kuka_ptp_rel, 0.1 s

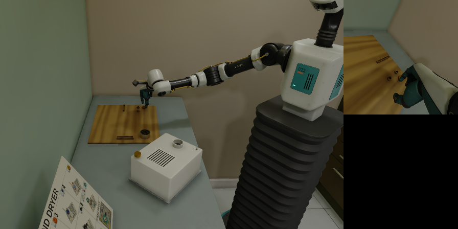R joints 6 55 70 18 -85 93, 318 -718 76, 0 0 -100, -27 -96 -1, 22, tips 14 21 124, 15 73 125, 6 43 74, -10 40 66, -21 39 59. Torso joints 433. Base. Camera 1142 363 761, -61 -63 -48, -74 66 8

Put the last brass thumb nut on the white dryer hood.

PTP_REL {A1 0.85, A2 -0.13, A3 -3.09, A4 -0.50, A5 1.33, A6 -0.32}
GRIP(22.1)
